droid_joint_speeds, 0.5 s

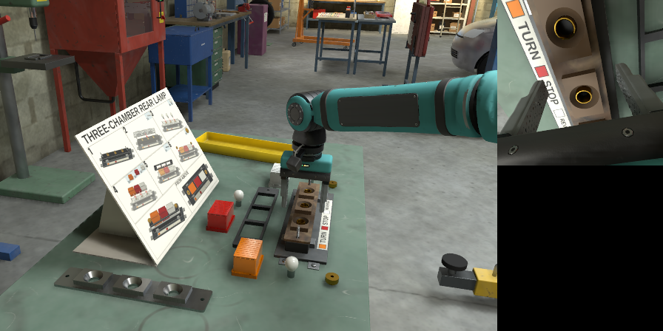R joints 64 -4 109 0 75 49, 299 -492 64, 0 0 -100, 92 -40 0, 76. Camera 604 386 546, -18 -90 -39, -98 18 3

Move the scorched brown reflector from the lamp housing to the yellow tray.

[0.00, 0.00, 0.02, 0.00, -0.02, 0.00, 0.31]
